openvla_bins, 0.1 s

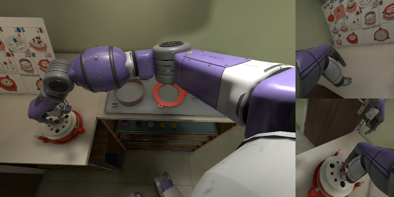R -333 80 497, -6 53 84, -96 21 -20, 6, tips 15 32 123, 16 60 126, 6 45 63, -10 43 56. L -533 84 416, 0 51 86, 64 66 -39, 22, tips 15 -21 124, 15 -72 125, 6 -43 74, -10 -40 66. Base. Head -29 60. Camera 533, 0 -51 -86

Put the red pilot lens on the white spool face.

128 127 126 130 130 127 21 128 128 128 128 128 128 128 128 128 128 128 128 128 128 128 128 128 128 57 128 128 128 128 128 128 128 128 128 128 128 128 128 128 128 128 128
